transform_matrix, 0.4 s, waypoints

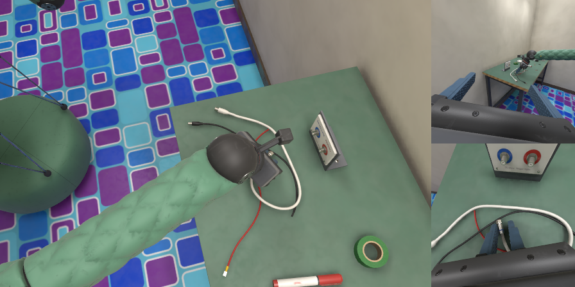R 844 -594 16, 51 19 -84, 34 -94 0, 22. L 646 -32 252, 55 -83 -7, -82 -52 -22, 110. Base. Camera 651 -826 731, 12 39 -91, 95 -30 0
right matrix: 0.787 0.340 0.514 0.844 0.284 -0.940 0.187 -0.594 0.547 -0.001 -0.837 0.016; gripper: 0.022
left matrix: -0.148 -0.824 0.547 0.646 -0.183 -0.521 -0.834 -0.032 0.972 -0.224 -0.073 0.252; gripper: 0.110
base: 0.000 0.000 0.000

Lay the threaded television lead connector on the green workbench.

right matrix: 0.786 0.340 0.516 0.830 0.284 -0.941 0.186 -0.600 0.549 0.000 -0.836 0.059; gripper: 0.050
left matrix: -0.149 -0.824 0.547 0.646 -0.182 -0.521 -0.834 -0.032 0.972 -0.224 -0.072 0.252
